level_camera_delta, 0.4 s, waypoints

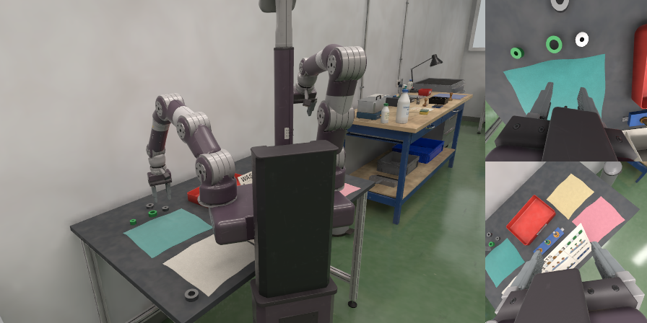R 211 293 1360, -11 84 53, 98 1 20, 94. L -382 649 1351, 0 100 0, 92 0 40, 49. Base. Camera 761, -1 34 94, 100 4 0

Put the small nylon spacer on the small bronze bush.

R499500500 L369527477500466501500 B500500500
